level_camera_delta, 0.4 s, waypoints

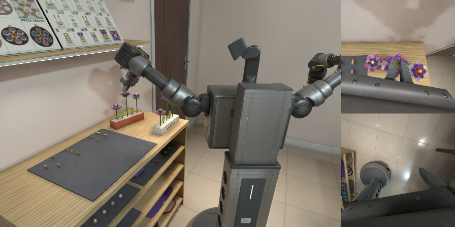R 883 470 1297, 0 100 0, 100 0 1, 110. L -295 410 1395, -43 81 40, 68 -1 74, 11. Base. Camera 654, 0 38 92, 100 -1 0

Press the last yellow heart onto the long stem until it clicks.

R500500500 L499509500500500500489 B500500500
